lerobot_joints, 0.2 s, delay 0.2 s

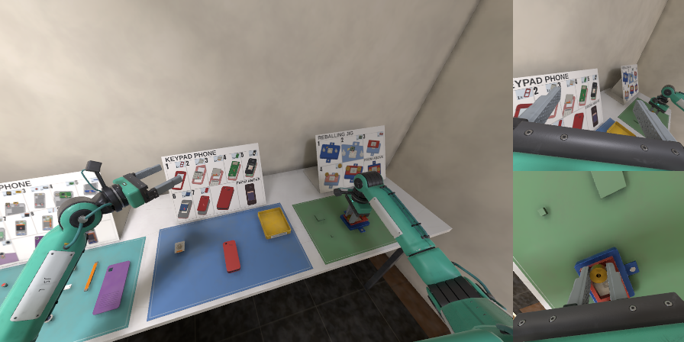R joints 24 41 -12 85 43 -102 101, 582 -486 863, 0 -1 -100, 100 -9 0, 24. L joints 17 38 -9 122 -106 41 -12, 604 195 1167, 68 -73 -7, -72 -68 14, 110. Torso joints 721. Base. Camera 141 -13 1523, 77 -11 -63, -14 -99 0
{"right_j1.pos": 24.2, "right_j2.pos": 40.7, "right_j3.pos": -12.3, "right_j4.pos": 84.9, "right_j5.pos": 42.5, "right_j6.pos": -102.1, "right_j7.pos": 101.3, "right_grip.pos": 22, "left_j1.pos": 17.2, "left_j2.pos": 38.4, "left_j3.pos": -8.7, "left_j4.pos": 121.6, "left_j5.pos": -105.6, "left_j6.pos": 41.2, "left_j7.pos": -12.2, "left_grip.pos": 100, "t1.pos": 720.9, "forward.pos": 0.0, "left.pos": 0.0, "turn_left.pos": 0.0}

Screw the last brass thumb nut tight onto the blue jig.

{"right_j1.pos": 23.8, "right_j2.pos": 39.9, "right_j3.pos": -10.9, "right_j4.pos": 85.2, "right_j5.pos": 41.3, "right_j6.pos": -102.8, "right_j7.pos": 107.9, "right_grip.pos": 15, "left_j1.pos": 17.2, "left_j2.pos": 38.4, "left_j3.pos": -8.7, "left_j4.pos": 121.7, "left_j5.pos": -105.5, "left_j6.pos": 41.2, "left_j7.pos": -12.2, "left_grip.pos": 100, "t1.pos": 720.9, "forward.pos": -0.1, "left.pos": -0.1, "turn_left.pos": 0.0}
